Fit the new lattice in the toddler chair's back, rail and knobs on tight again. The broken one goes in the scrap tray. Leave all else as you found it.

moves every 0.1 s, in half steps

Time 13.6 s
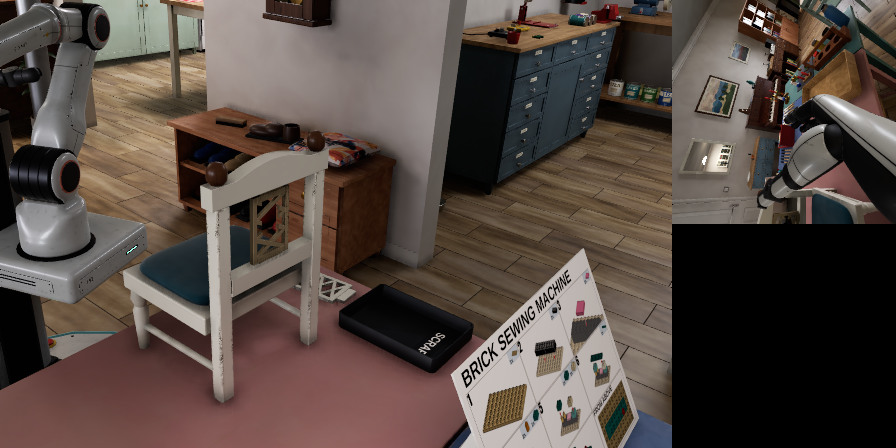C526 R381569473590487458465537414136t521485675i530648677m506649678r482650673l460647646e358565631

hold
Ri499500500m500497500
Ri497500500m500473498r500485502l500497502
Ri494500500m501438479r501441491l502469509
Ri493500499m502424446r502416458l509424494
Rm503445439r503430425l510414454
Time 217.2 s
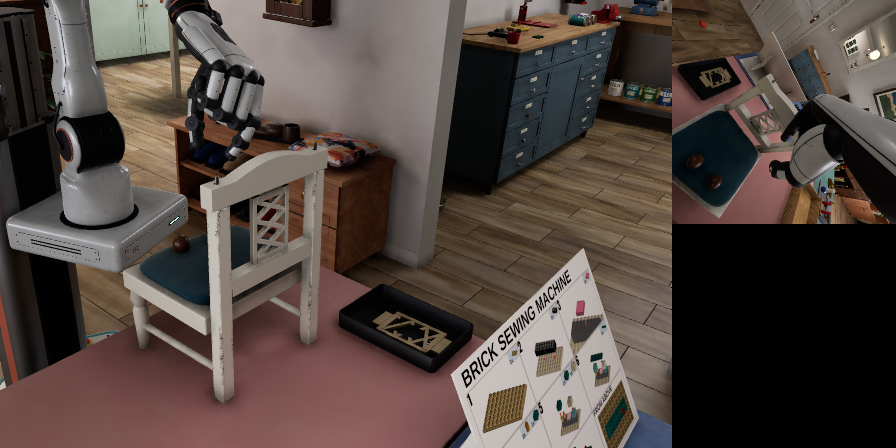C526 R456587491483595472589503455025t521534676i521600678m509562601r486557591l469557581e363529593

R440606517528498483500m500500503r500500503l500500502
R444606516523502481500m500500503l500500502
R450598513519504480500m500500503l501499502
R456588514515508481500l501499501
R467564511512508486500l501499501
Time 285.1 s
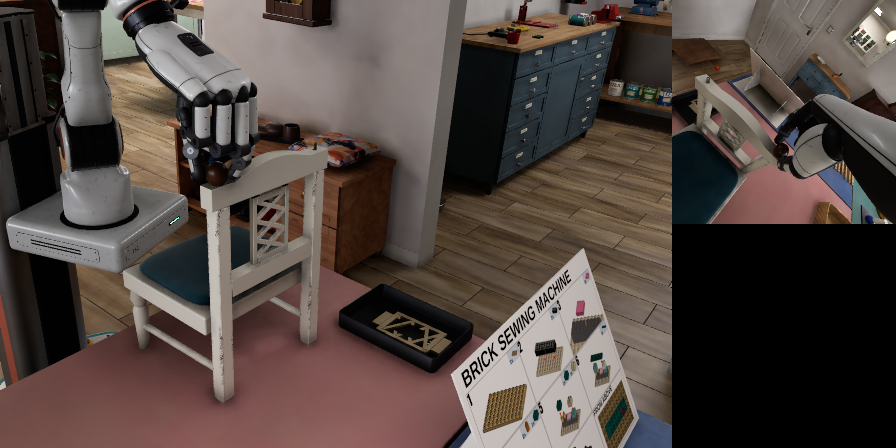C526 R465581456500600500591500459007t508547677i533586678m509564604r486558594l470557583e386532557

Rt514503499i492498499
Rt513505499i493496499
hold
Rt504499500i497502500
Rt502496500i498504500
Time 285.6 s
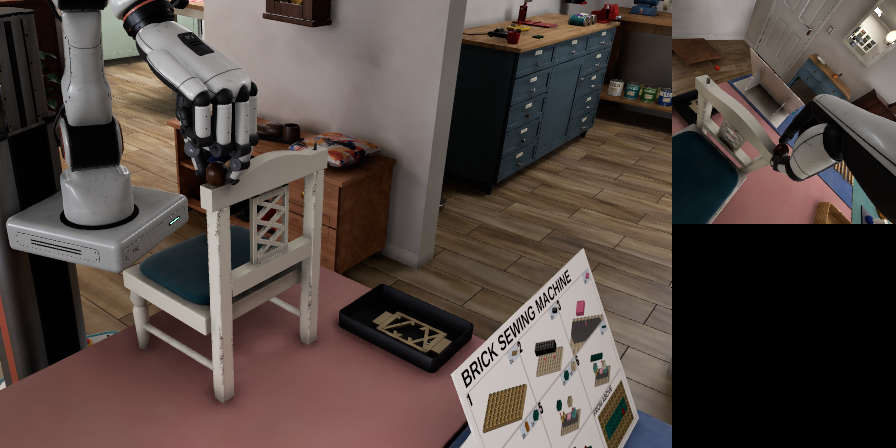C526 R465581457500600500591500459013t522543677i522591679m509564604r486558594l470557583e386532557

Rt501496500i499505500
Rt495497500i505503500
Rt486501500i513499500
Rt480507500i518494500
Rt482510499i515491499
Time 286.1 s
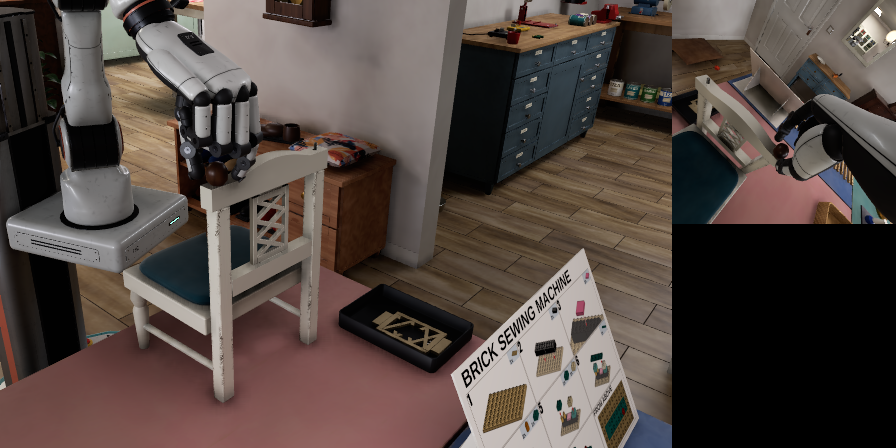C526 R465581456500600500591500459012t506543678i538590679m509564604r486558594l470557583e386532557

Rt492510499i508491499
Rt501509499i500492499
Rt506508500i496492499
Rt507505500i495495499
hold
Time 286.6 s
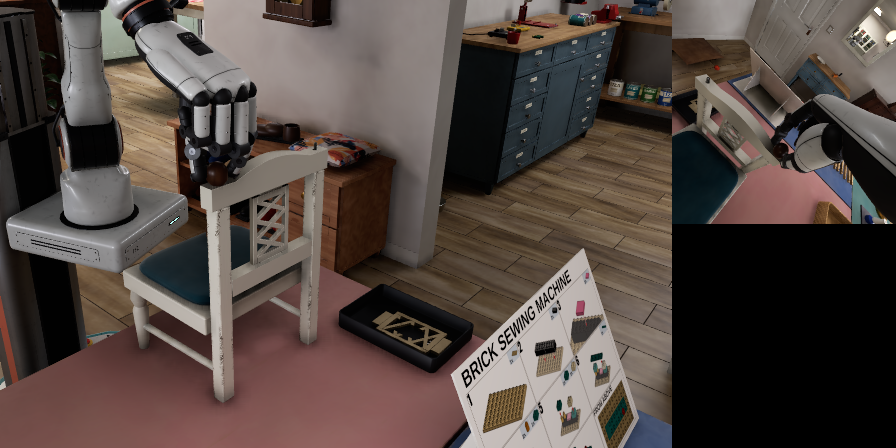C526 R464581456500600500591500459000t503551677i539581678m509564604r486558594l470557583e386532557

Rt507503500i496499499
Rt509502499i495500499
Rt511501499i493501499
Rt513501499i492500499
Rt513503499i491499499
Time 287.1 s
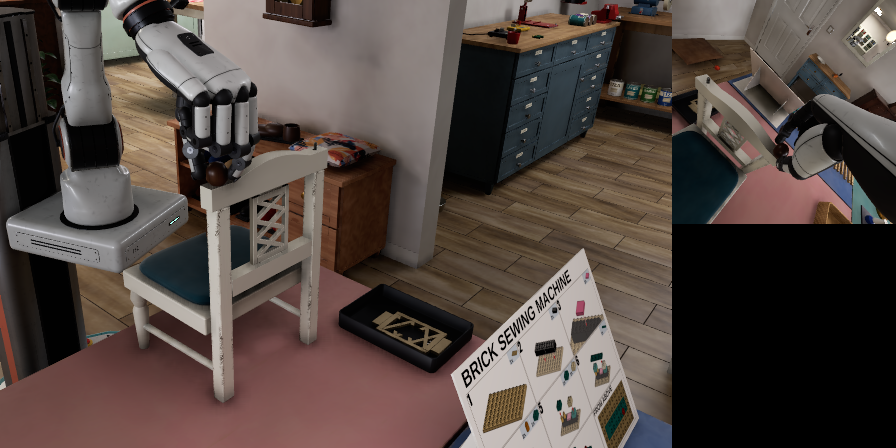C526 R465581456500600500591500459009t512545677i530587678m509564604r486558594l470557583e386532557

Rt512505499i491497499
Rt511506499
Rt506500500i496501500
Rt503497499i498503500
Rt501496499i499505500
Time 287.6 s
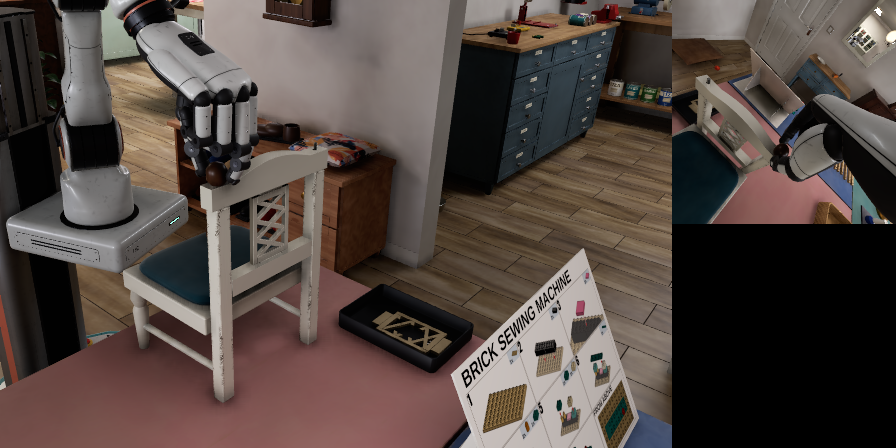C526 R465581457500600500591500459013t523542677i521591679m509564604r486558594l470557583e386532557

Rt498497499i502504499
Rt489499500i509502500
Rt481505500i516496500
Rt481509500i518491500
Rt488510500i511490500
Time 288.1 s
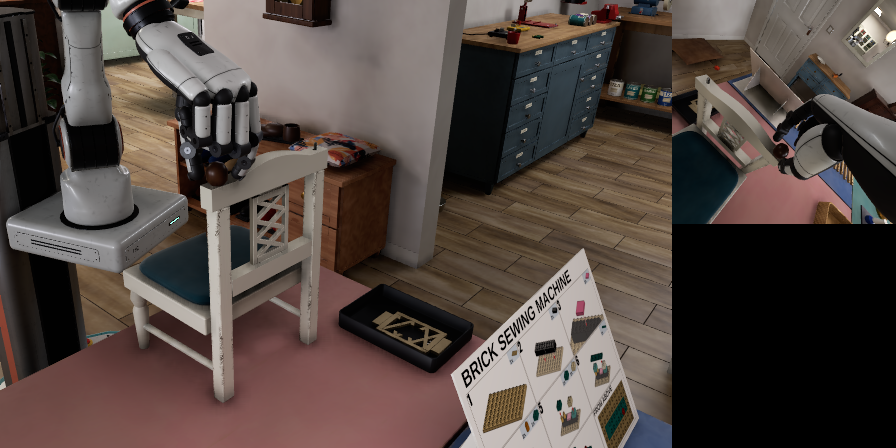C526 R465581456500600500591500459011t505544677i538590679m509564604r486558594l470557583e386532557

Rt498509500i503492499
Rt504508500i496492499
Rt506508500i495493499
Rt506505500i496497500
Rt507503500
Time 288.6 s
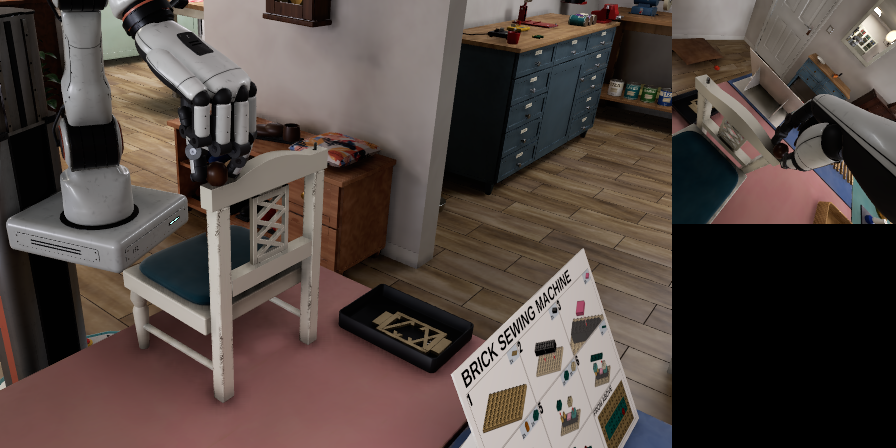C526 R464581456500600500591500459000t503551677i538581679m509564604r486558594l470557583e386532557

Rt509502499i496499498
Rt511501499i494500498
Rt512501499i492501499
Rt513502499i491499499
Rt513504499i491498499
